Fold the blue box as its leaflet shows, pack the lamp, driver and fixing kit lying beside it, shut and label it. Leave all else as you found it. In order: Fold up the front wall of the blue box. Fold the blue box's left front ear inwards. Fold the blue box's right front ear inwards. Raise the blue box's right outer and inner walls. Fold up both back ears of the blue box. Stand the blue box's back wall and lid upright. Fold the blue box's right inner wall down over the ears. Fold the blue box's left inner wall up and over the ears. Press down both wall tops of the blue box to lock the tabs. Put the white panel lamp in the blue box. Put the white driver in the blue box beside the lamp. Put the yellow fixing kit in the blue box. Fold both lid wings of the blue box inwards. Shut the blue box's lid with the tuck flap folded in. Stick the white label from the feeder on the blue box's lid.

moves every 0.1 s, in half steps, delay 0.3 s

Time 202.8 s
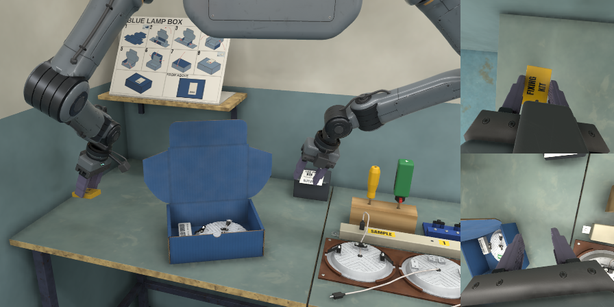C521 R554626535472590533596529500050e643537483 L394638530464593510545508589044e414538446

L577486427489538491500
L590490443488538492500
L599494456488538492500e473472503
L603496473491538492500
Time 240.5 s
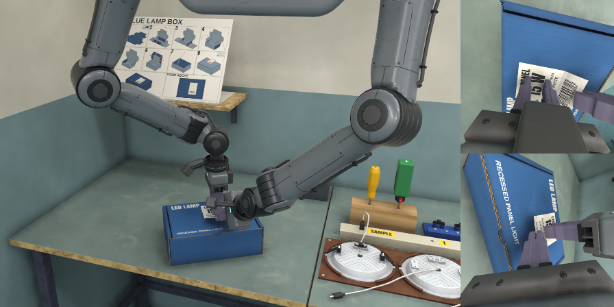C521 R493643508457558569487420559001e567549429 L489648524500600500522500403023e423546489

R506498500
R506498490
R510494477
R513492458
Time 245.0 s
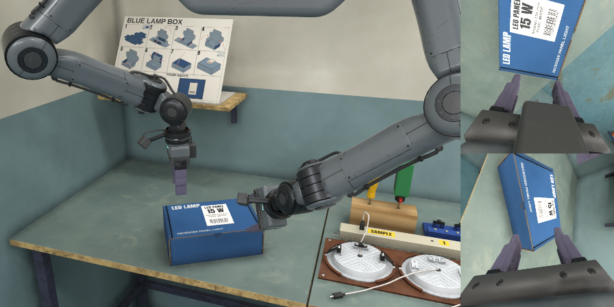C521 R511630486458560568486421560060e588538408 L465621507500600500522500403060e396527472

done
